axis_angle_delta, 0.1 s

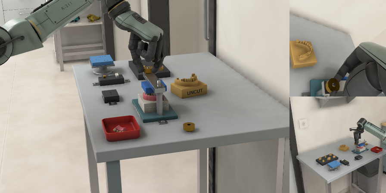R 757 80 110, 0 1 -100, 74 -68 -1, 10, tips 16 35 148, 21 74 149, 8 54 76, -13 52 67. Camera 298 -1140 495, 32 88 -34, 93 -36 -4

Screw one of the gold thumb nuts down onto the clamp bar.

position: 0.1 0.4 0.1; rotation: -0.48 -0.16 -0.86 0.5; gripper: 0.0; thumb: 1.0 1.6 -0.4; index: 0.2 -1.5 -0.5; middle: 0.0 -0.1 0.1; ring: 0.0 0.0 0.0
